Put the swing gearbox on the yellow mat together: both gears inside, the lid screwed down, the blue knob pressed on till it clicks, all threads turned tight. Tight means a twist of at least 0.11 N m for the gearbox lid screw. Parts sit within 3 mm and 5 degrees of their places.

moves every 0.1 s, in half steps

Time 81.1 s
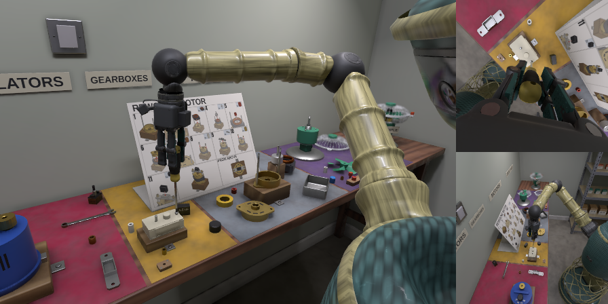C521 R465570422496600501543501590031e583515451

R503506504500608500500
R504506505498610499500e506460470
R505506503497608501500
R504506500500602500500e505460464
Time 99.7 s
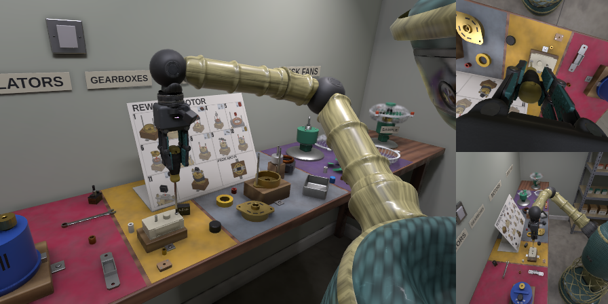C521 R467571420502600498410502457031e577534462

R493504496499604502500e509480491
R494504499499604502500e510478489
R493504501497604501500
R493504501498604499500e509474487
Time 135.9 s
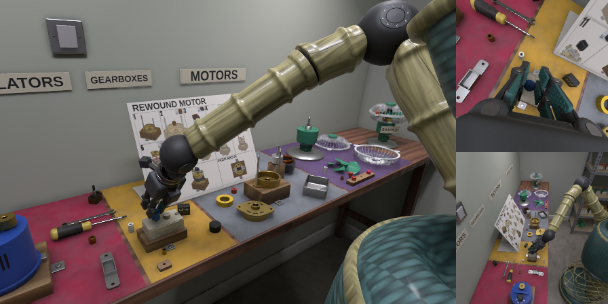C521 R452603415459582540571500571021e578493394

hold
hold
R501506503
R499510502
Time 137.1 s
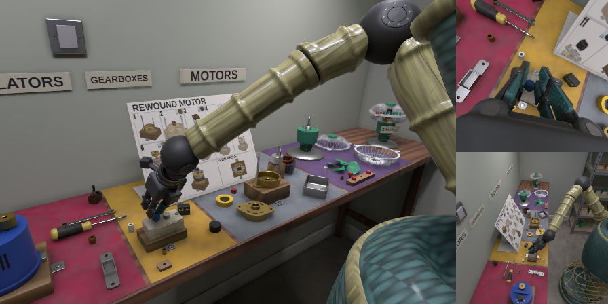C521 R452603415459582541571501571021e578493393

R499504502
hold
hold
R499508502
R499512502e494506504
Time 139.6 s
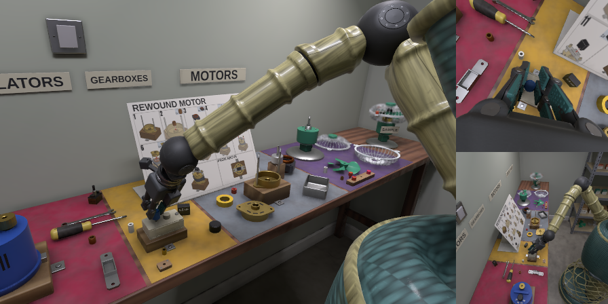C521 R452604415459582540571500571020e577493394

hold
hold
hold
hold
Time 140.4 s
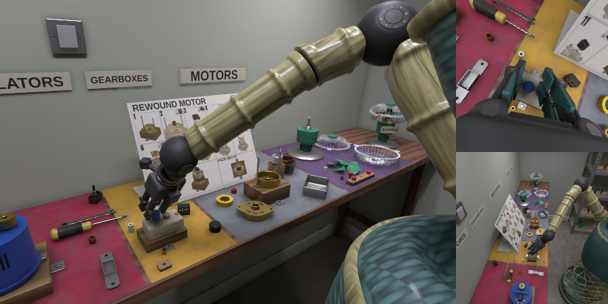C521 R452604415459582540571500571035e577493394

hold
hold
R500492500
R500484500
R500476500
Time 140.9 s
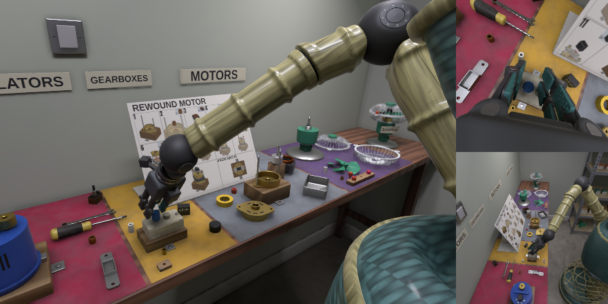C521 R452602415459582540571500571035e578493394

R500474500
R500484500
R501494498
hold
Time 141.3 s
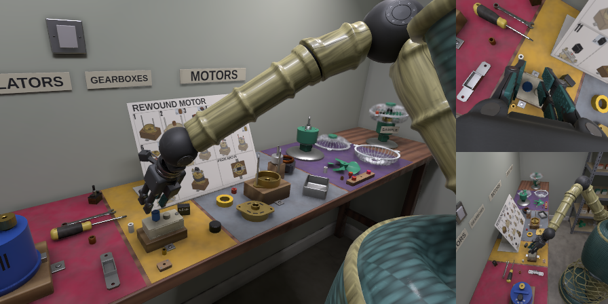C521 R452599415459582540571500571035e580492393

hold
R498500499500500500493
hold
R500500500
hold
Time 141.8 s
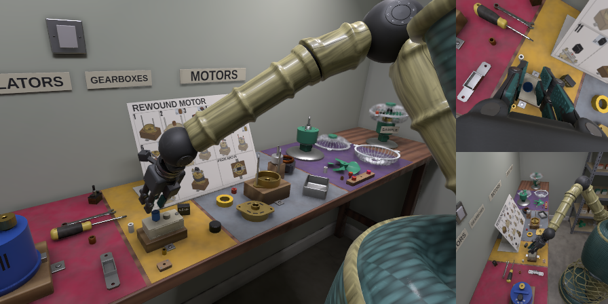C521 R452599415459582540571500571028e580492393

R500500500502500501472
Re499502502
hold
hold
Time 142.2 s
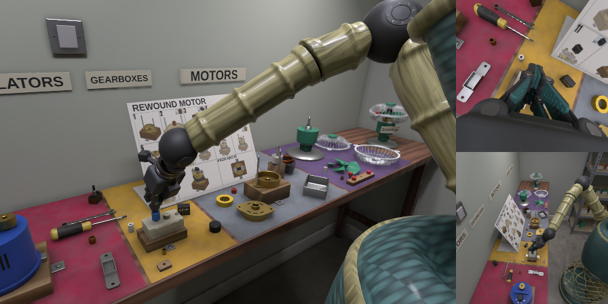C521 R452599415459582541571500571000e580492393

hold
hold
hold
R500502500
R501504498
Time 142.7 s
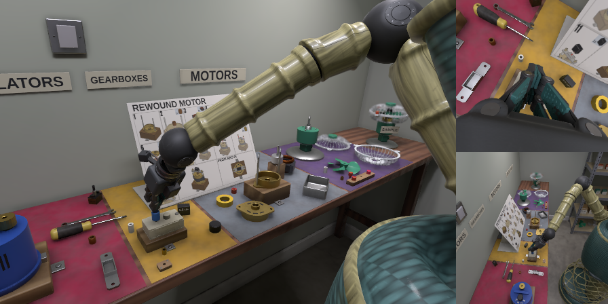C521 R452599415459582541571500571000e580492393

R501508498
R500508500
R500500500
hold
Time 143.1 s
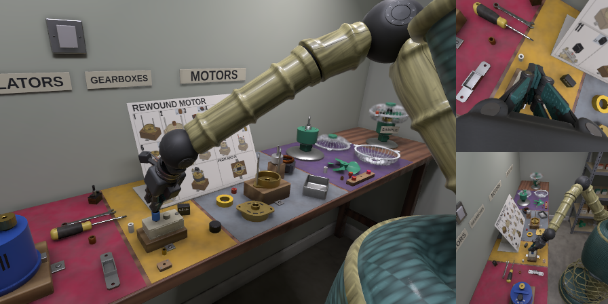C521 R452600415459582541571500571000e579492393

hold
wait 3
R500504500
R499508502
R499512502
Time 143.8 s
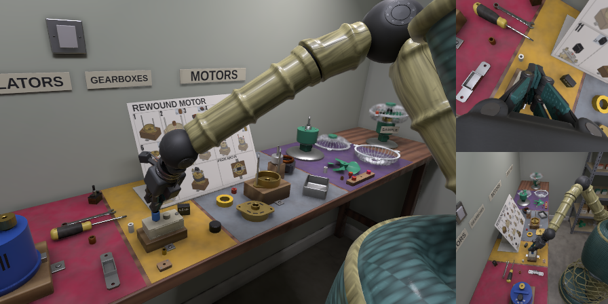C521 R452600415459581541571500571000e579492393

R499516502
R497520501
R496524503499500497500
R496528503
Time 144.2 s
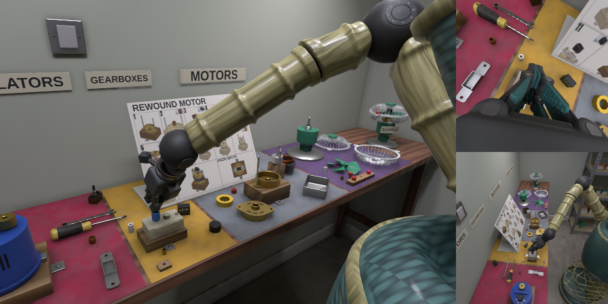C521 R452600415459582541571500571000e579492393

R496534503
R496536503
R495540504
R495540504
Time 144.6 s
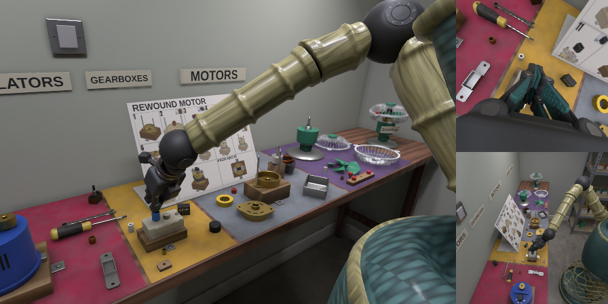C521 R452600415459582541571500571000e578492393

R495536504
R499520502
R500504500e502500501
R500500500e501500503
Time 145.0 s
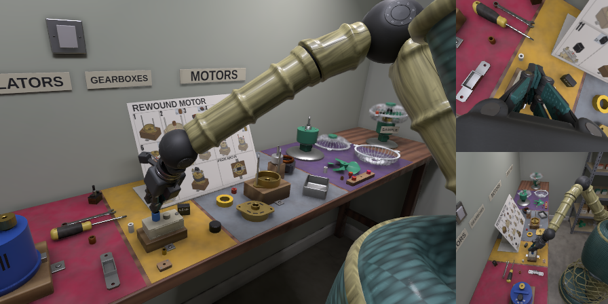C521 R452600415460582541571500571000e579492393

Re499500502
hold
hold
R499494502
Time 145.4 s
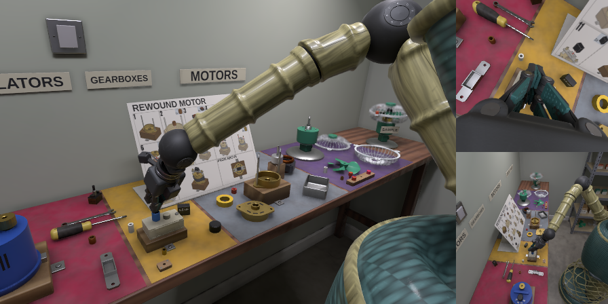C521 R452600415460582540571500571000e579492393

R500486500
R502470496
R505454494500500500540e522488496
R513438488500500500540e535482493
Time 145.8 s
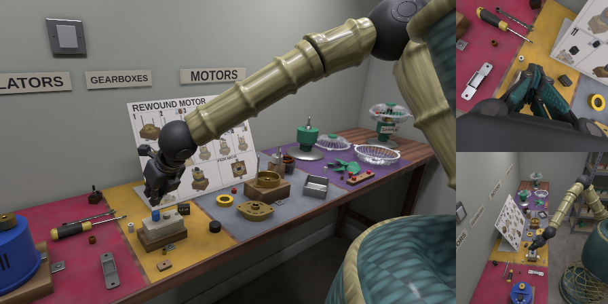C521 R453593414460582541571500571000e582490393

R522430480500500500540e543476490
R530426472500500500531e548472484
R534430464500500500500e551470479
R536442464e548474480
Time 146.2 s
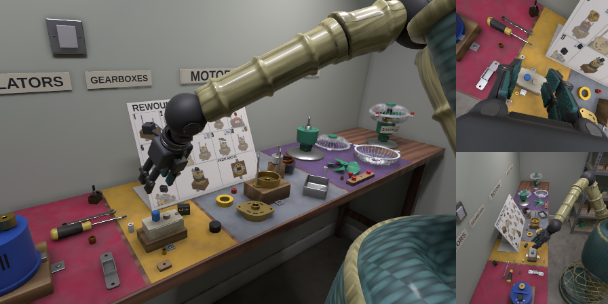C521 R459578408459582541571500571050e593484389

R532454467e542478483
R525470477e529486488
R514482487e517492493
R505494494e507498499
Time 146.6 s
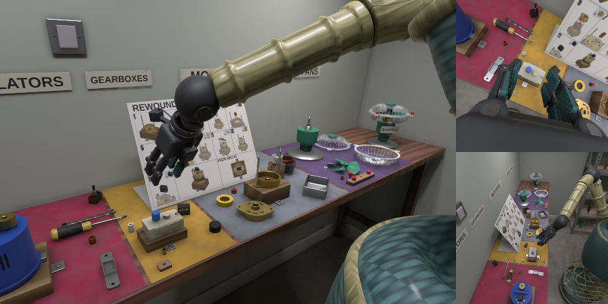C521 R464570403459582541571500571050e600481386

Re502500501
hold
hold
hold
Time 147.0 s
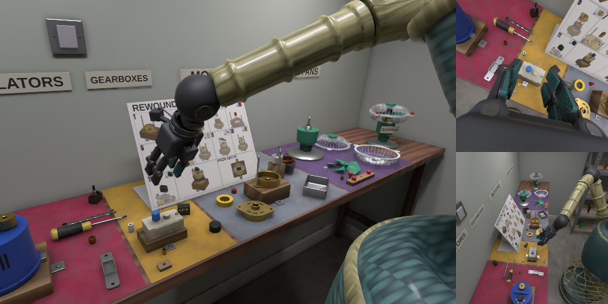C521 R465570403460582540571500571050e600481386

hold
hold
hold
hold
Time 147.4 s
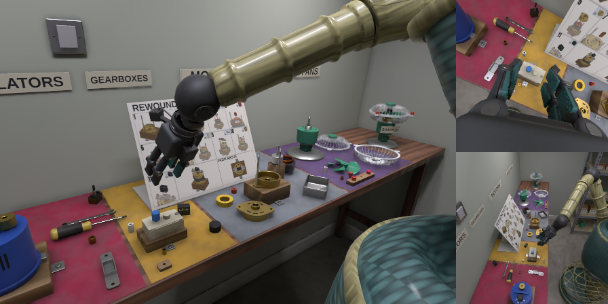C521 R464570403460582540571500571050e600481386

done
